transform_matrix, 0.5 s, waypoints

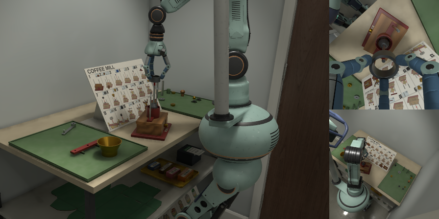R 259 155 261, 0 0 -100, 91 41 0, 45, tips 0 -31 147, 27 15 146, -26 15 146. Base. Camera -533 1267 563, 52 -79 -32, -82 -56 6
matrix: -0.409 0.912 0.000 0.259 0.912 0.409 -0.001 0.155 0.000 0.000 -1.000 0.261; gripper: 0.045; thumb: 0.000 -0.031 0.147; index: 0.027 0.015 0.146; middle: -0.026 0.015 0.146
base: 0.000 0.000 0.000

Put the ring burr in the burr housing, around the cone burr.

matrix: -0.409 0.912 0.002 0.260 0.912 0.409 0.005 0.155 0.004 0.003 -1.000 0.175; gripper: 0.030; thumb: 0.000 -0.017 0.142; index: 0.010 0.003 0.139; middle: -0.010 0.006 0.139
